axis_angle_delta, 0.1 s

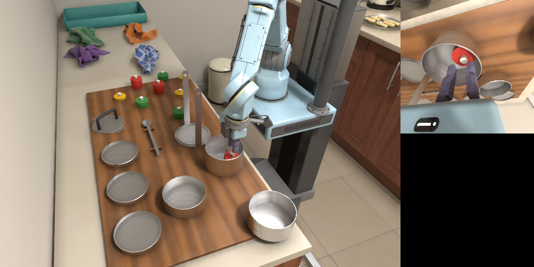R 402 366 948, 0 0 -100, 0 100 0, 21. Base. Camera 730 971 1544, -27 -74 -62, -94 34 0

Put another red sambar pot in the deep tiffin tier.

position: -0.7 -2.7 0.8; gripper: 2.6
